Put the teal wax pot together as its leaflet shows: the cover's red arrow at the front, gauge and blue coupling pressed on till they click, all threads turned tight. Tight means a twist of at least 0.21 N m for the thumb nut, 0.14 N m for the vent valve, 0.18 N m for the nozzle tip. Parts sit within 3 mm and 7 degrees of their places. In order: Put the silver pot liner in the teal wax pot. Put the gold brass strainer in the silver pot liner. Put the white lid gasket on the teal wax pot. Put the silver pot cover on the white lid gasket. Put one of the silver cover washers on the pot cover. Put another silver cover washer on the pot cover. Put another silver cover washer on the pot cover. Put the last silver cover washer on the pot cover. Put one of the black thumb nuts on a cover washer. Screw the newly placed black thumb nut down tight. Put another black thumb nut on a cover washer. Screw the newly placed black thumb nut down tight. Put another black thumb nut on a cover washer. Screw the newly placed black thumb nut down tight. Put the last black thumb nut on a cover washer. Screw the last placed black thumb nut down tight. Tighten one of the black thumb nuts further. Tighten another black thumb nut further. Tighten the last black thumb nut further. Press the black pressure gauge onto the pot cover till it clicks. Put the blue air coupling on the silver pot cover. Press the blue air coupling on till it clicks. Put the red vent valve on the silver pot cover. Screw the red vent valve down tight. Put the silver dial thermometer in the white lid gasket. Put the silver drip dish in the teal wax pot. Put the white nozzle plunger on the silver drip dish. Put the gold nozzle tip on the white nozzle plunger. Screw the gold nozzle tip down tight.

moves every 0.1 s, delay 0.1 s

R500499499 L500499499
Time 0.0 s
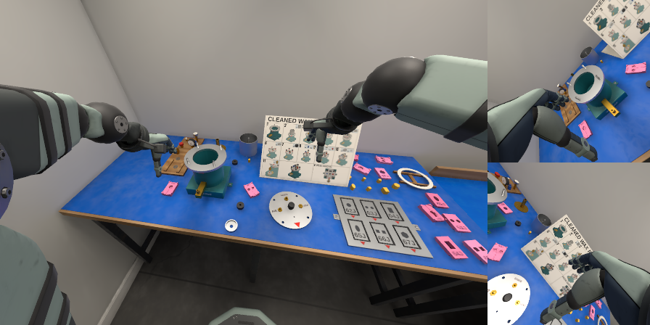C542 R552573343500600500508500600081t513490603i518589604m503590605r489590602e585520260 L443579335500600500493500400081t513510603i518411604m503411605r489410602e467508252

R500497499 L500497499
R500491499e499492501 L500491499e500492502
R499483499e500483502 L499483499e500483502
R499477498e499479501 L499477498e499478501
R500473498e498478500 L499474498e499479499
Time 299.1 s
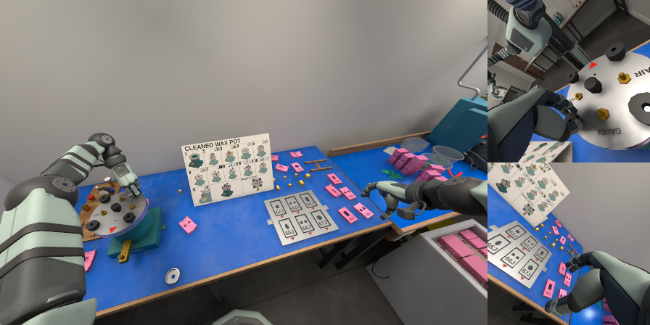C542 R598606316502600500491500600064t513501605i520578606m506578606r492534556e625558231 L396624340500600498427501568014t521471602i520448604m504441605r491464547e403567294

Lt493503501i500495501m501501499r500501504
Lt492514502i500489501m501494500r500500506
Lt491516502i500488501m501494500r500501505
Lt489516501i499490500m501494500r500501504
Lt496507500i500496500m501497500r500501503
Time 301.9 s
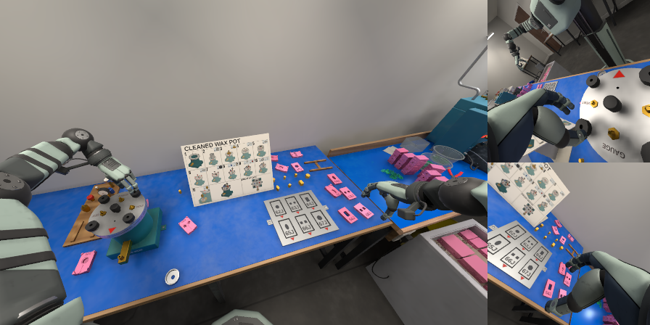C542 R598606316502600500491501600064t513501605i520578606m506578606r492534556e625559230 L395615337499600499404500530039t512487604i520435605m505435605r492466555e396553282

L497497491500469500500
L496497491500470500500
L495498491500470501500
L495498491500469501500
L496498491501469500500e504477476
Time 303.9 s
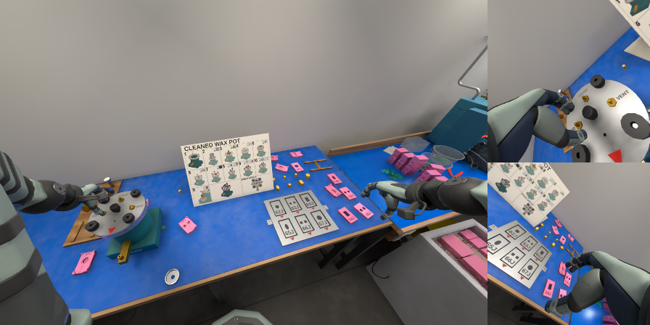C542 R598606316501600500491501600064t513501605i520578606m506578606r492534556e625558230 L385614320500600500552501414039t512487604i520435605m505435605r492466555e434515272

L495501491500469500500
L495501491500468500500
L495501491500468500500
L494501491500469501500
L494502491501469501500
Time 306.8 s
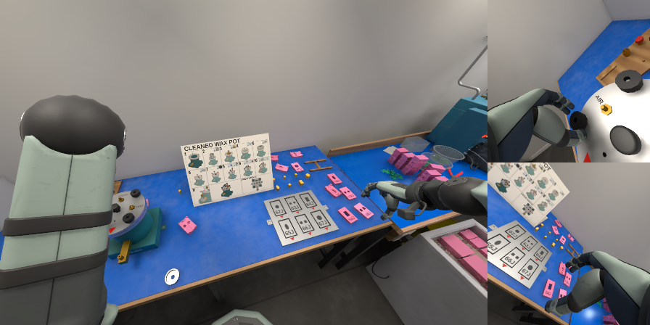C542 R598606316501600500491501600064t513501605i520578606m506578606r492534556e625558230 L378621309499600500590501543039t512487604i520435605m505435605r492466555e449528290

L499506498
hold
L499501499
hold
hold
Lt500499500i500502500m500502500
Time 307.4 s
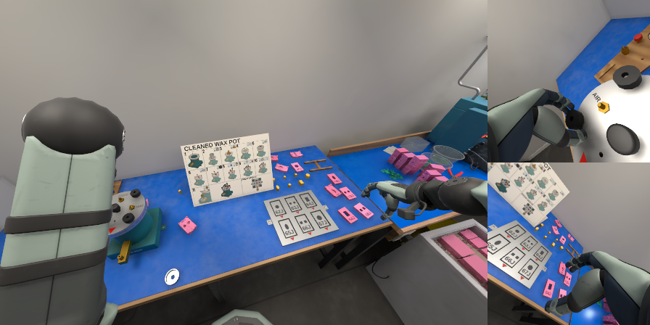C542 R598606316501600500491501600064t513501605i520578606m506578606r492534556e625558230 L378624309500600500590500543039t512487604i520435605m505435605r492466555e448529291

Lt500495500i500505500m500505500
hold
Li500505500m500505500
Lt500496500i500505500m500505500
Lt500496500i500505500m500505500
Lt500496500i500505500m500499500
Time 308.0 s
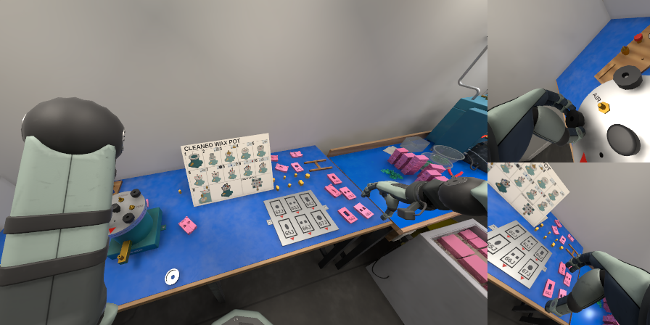C542 R598606316501600500491501600064t513501605i520578606m506578606r492534556e625558230 L378623309500600500590500543028t512481604i520441605m505441606r492466555e448529291

Lt500498499i500501499m500502499
Lt501494499i499503499m500504499r500500499
Lt501491498i499504499m500506498r500500497
L500500499500504500500t501493498
L500500500500522500500i500505499
L500499500500542500500t500493499r500500498
L501499500500552500500r500500498
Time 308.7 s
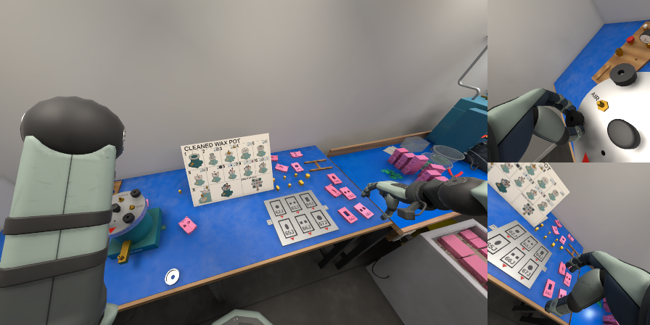C542 R598606316501600500491501600064t513501605i520578606m506578606r492534556e625558230 L378624309500600500596500529025t513480604i520442605m505442605r492466553e449528290

L501499499500553500500t500491499i499505499r500500498
L501500499500552499500t501490498i499506499m500506499r500500498e467485481
L501501499500551499500m500507498r500500498e465495489
L501501498500550499500r500499498e464506498
L501501498500550499500r500499498e455509496
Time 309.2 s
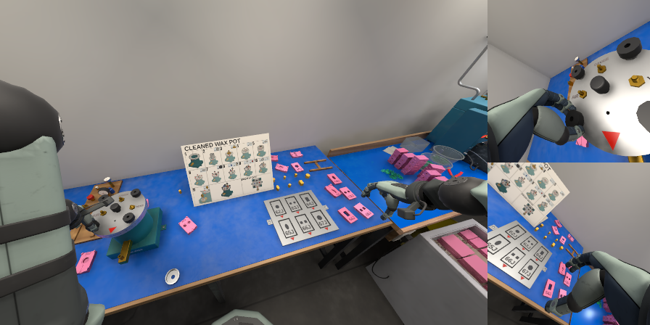C542 R598606316501600500491500600064t513501605i520578606m506578606r492534556e625558230 L379624309500600500577500437025t512479604i520442606m505442605r492466550e437521282

L500501498501551499500
L500501498501553499500
L500500498501554500500m500506498r500499499
L500500498500552500500
L500500498500535500500
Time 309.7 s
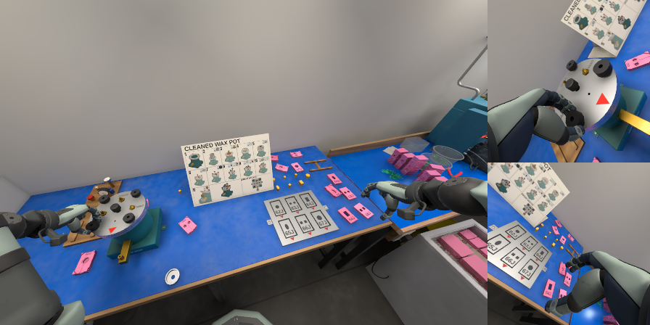C542 R598606316501600500491500600064t513501605i520578606m506578606r492534556e626559230 L379624308500600501490501401025t513480604i520443606m505442605r492465548e411526275

L500500498500514500500
hold
hold
L501500498500523500500
L500500498500542500500t500482495i499510497m500509497e476521495
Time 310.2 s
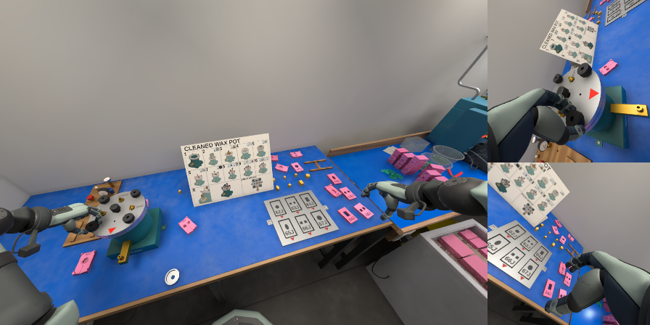C542 R598606316501600500491501600064t513501605i520578606m506578606r492534556e625559230 L378624308500600501459501409025t514480604i520442606m505442605r492464547e405530273

L499500498500531500500t501473490i498515495m500513495
L500500498500511500500t501472490m500514495
Lt500474490i498516495
hold
L500500498499503500500
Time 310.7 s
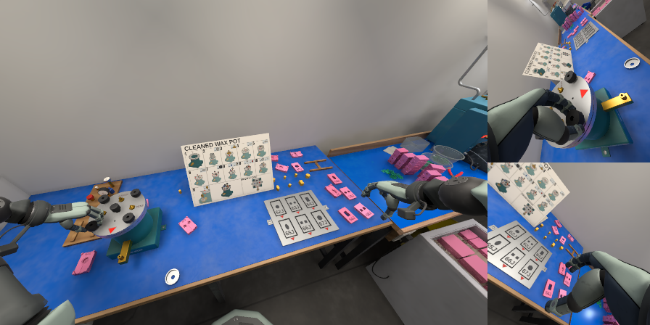C542 R598606316502600500491501600064t513501605i520578606m506578606r492534556e625558230 L378624308500600501425501434023t513478604i520443605m505442605r492464547e399536272

L501500498499523500500m499514494e487510494
L501500498500540500500e479518490
L500499497500529500500
L500499498500511500500
hold
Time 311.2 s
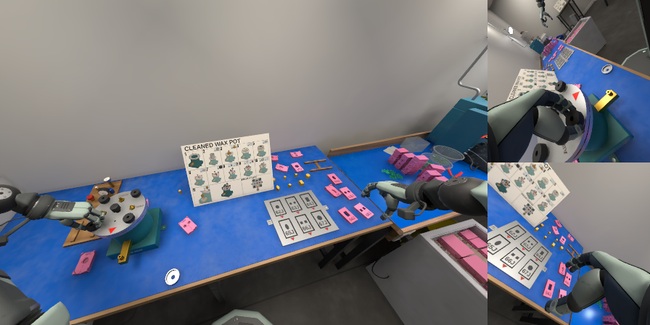C542 R599606316502600500491501600064t513501605i520578606m506578606r492534556e626559230 L379624307500600500405500469023t513478604i520442605m504443605r492464547e393541269

hold
L501499498500523500500e493513501
L501499498500543500500
L500499498500531500500
Lt498473490m501512495
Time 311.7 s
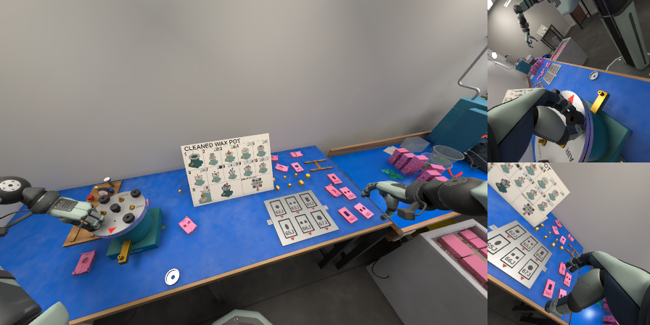C542 R598606316502600500491501600064t513501605i520578606m506578606r492534556e626559230 L379624308501600500400501502023t515478604i519443605m504444605r492464547e390547269

L500499497
Lt495474490
L500499497499504501500
L500499498499524501500e501508507
L500499498500541500500
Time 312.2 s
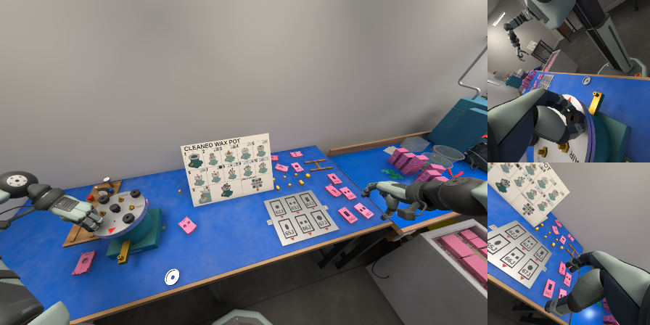C542 R598606316502600500491501600064t513501605i520578606m506578606r492534556e625559230 L378624308500600500401500514023t515478604i519442606m504443605r492464547e389549270

L500499498500530500500
Lt494474490
hold
Lt491474489
L499499497499505500500
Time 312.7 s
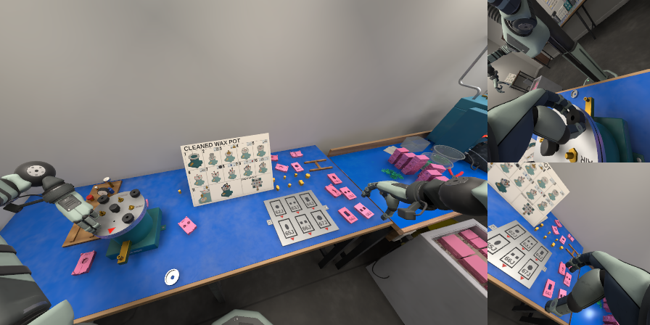C542 R598606316501600500491501600064t513501605i520578606m506578606r492534556e625558229 L378624308500600500414500551023t517478604i519442606m504444605r492464547e389552273

L499499498499521501500e509500513
L499499498500535501500e520495524
L499499498500527501500t490475490
hold
L499499499500503500500
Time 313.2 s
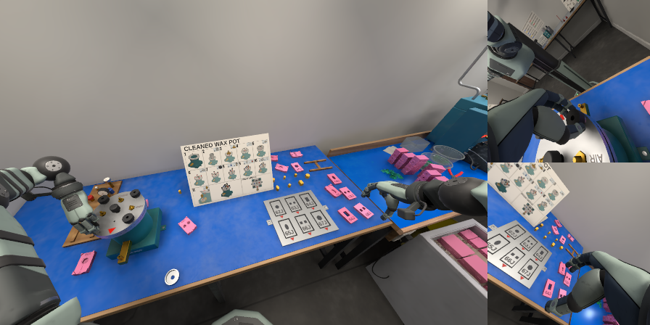C542 R598606316501600500491501600064t513501605i520578606m506578606r492534556e625559229 L378624308500600500436500577022t516477604i520442606m503443605r492464547e394551279

hold
hold
L502500501500513501500e515495513
L502500502500523501500e526494523
L503500502500517500500t491476489i499514495m501514494
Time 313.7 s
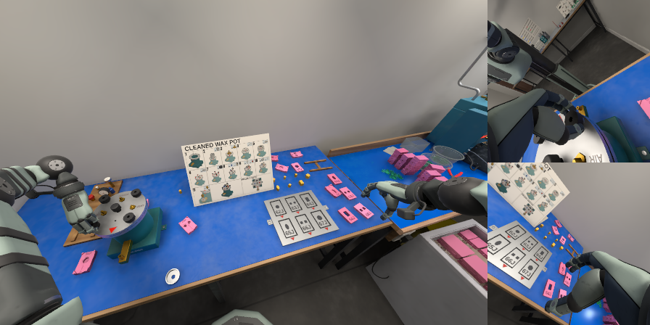C542 R599606316502600500491500600064t513501605i520578606m506578606r492534556e626558231 L378624308500600499443500582021t514477604i520444605m504443605r492464547e398551283

hold
hold
hold
Lt492481494i498511497m501510497
Lt496494498i499504499m501503499
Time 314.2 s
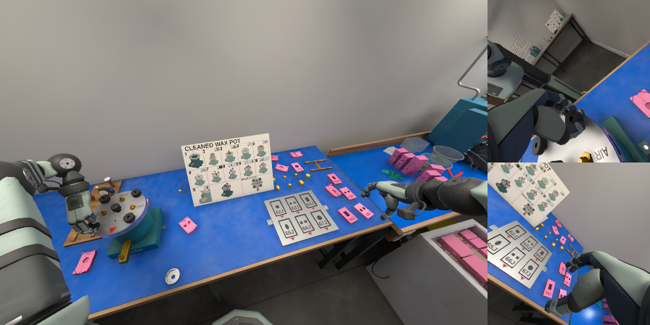C542 R598606316502600500491500600064t513501605i520578606m506578606r492534556e625558231 L378624308500600499455501589021t517477603i521444605m504443605r492464547e401550286

Lt499500500i500499500m500499500
Lt499501500
Lt498501500i500500499m500499500
Lt498501500i500501500
Lt498503500i500499500m500497500
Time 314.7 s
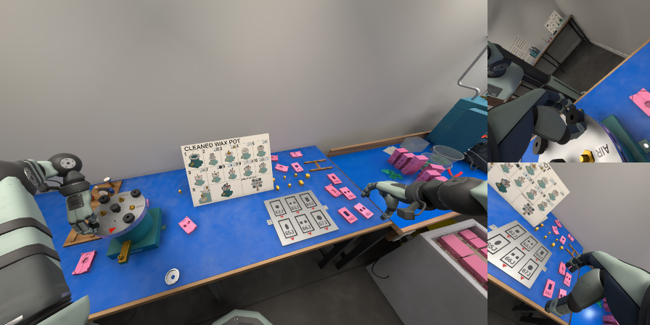C542 R598606316502600500491501600064t513501605i520578606m506578606r492534556e625558230 L378624309500600499456501590025t519478604i521440605m504441605r492464547e401550286

Lt497508500i499495500m500493500r500501502
Lt495510501i499493500m501492500r500502505
Lt496506501m501496500r500502506
L500499498i500498500r500501505
Li500501500r500500504
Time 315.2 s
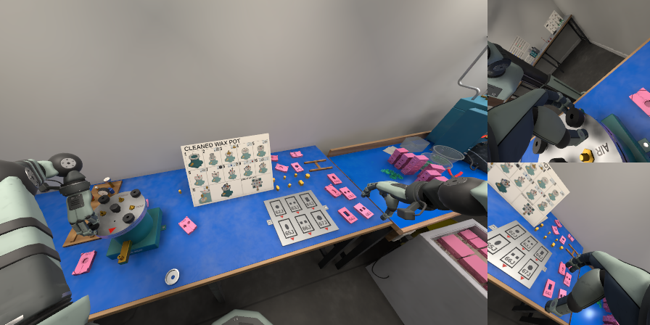C542 R598606316502600500491501600064t513501605i520578606m506578606r492534556e625558230 L378624309500600499456501590041t514487605i520433605m505434605r492466552e402550286

Lt499499500m500501500
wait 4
L501499498
hold
hold
hold
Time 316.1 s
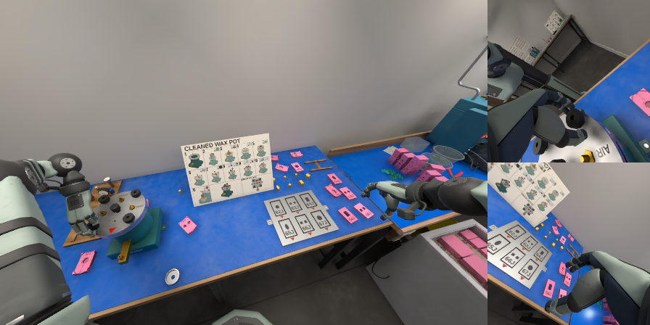C542 R598606316502600500491501600064t513501605i520578606m506578606r492534556e625559230 L378624308500600499456501590039t513486605i520435605m505435605r492466555e402550286

L500495498e504495500
L500490498
L502484498500497500500
L503481499500493500500
L505483502500485500500
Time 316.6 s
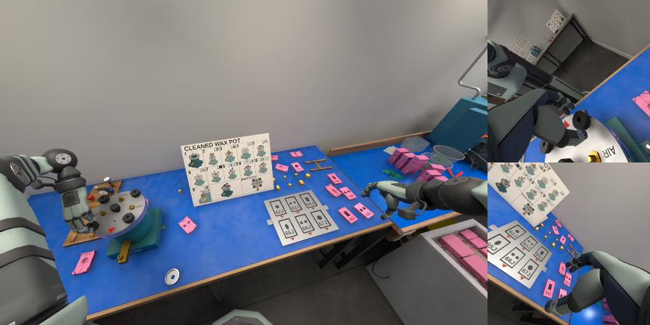C542 R598606316502600500491501600064t513501605i520578606m506578606r492534556e625558230 L379619308500600499453501588039t513486605i520435605m505435605r492466555e402546284

L508488505500477500500
L511492507500472500500
L512495509500470500500
L512496509500469500500
L511496508501469500500
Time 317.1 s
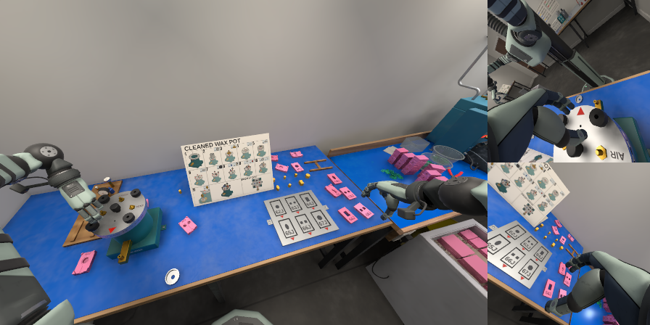C542 R598606316502600500491501600064t513501605i520578606m506578606r492534556e625558230 L384614312500600499417500556039t513486605i520435605m505435605r492466555e397542275

L512496508501469500500
L512496508500469499500
L512496508500470499500
L512497508500470500500
L512496508500469501500
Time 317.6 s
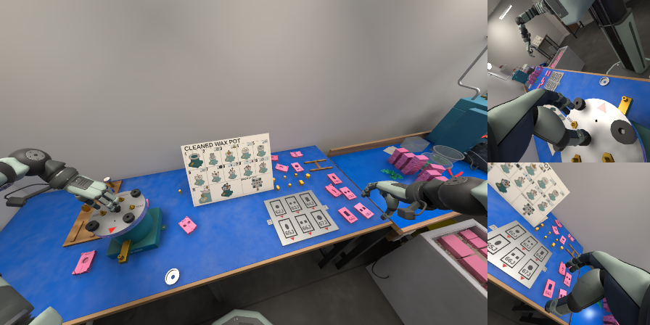C542 R598606316502600500491501600064t513501605i520578606m506578606r492534556e625558230 L390612318501600499400501499039t513486605i520435605m505435605r492466555e395536266

L512496508501469500500
L512496507501470500500
L512497507500470500500e517481496
L512497508500470500500e525480506
L512497509500469500500e530480510
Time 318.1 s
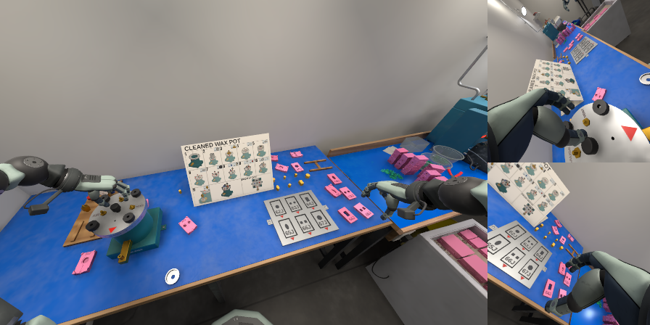C542 R598606316502600500491500600064t513501605i520578606m506578606r492534556e625558230 L397611323500600500418500443039t513486605i520435605m505435605r492466555e400526261

L513497509501469500500e535481512
L513497508501470500500e539483514
L512497507500469500500e542486515
L511497508500469500500e543488513
L512497508500469500500
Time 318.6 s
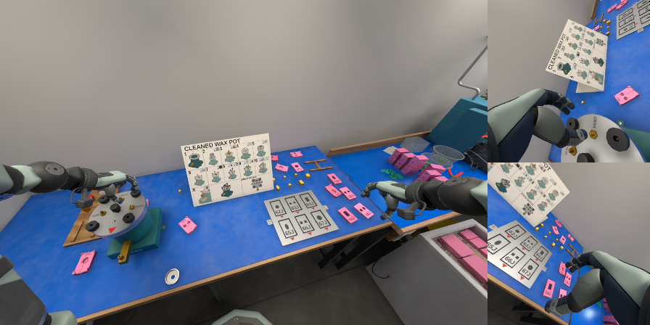C542 R598606316502600500491501600064t513501605i520578606m506578606r492534556e625558230 L404609328500600500465500406039t513486605i520435605m505435605r492466555e420516267

L512497508500469500500
L511496508501469501500
L512496508501470500500
L512497508500469500500
L511497509500468500500
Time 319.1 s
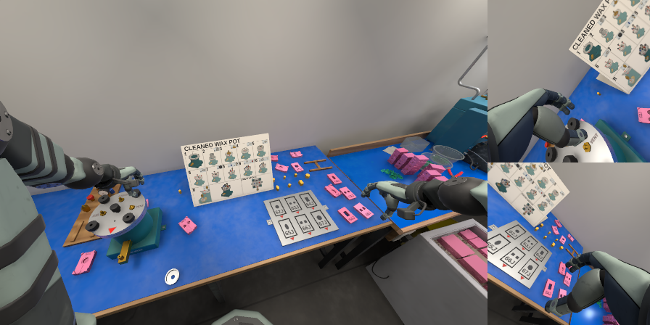C542 R598606316502600500491501600064t513501605i520578606m506578606r492534556e625558230 L410607333500600501524501403039t513486605i520435605m505435605r492466555e443512270

L512497509500469500500
L512497508500469500500e536509504
L511497508501470500500e521506502
L509496507501472499500e507503502
L506497505501479499500e503503503
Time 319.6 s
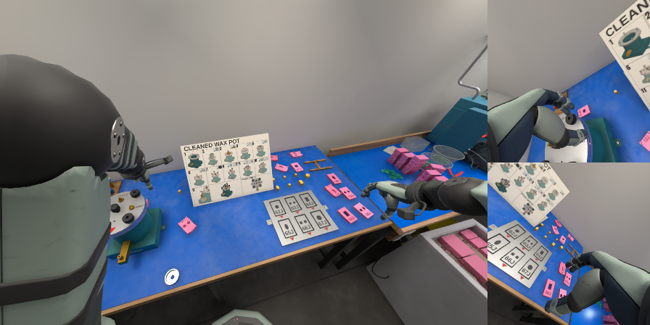C542 R598606316501600500491501600064t513501605i520578606m506578606r492534556e624558230 L417606339499600500573501432039t513486605i520435605m505435605r492466555e464515272

L504498503500486500500e501503504
L501499501500493500500
hold
L499500499
hold
hold
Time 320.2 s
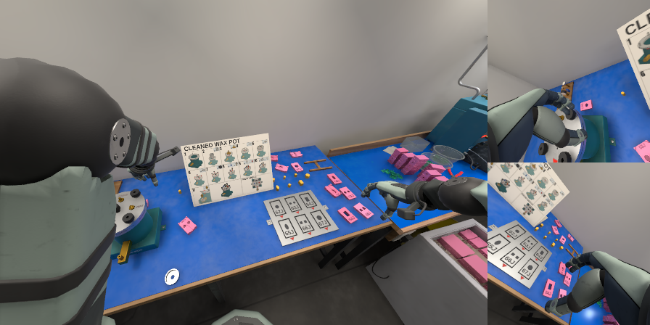C542 R598606316501600500491501600064t513501605i520578606m506578606r492534556e625558230 L418605340500600501585501447039t513486605i520435605m505435605r492466555e464516273

hold
hold
L498500499
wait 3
B499502499
B495508496
B491516491
